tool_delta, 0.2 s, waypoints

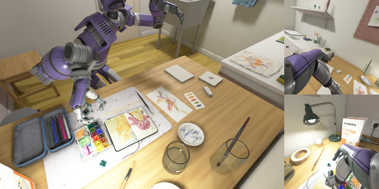R -146 394 292, 53 83 -20, -45 7 -89, 21, tips 16 21 107, 17 71 107, 6 44 74, -10 40 66. L 182 265 905, -1 60 -80, -99 11 10, 96, tips 15 12 123, 21 -106 124, 4 -106 125, -13 -107 122. Camera 567, 1 70 71, 100 -1 0

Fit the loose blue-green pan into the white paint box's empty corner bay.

R491539542484487521499t500499500i500498501m501500500r500499500 L500500500
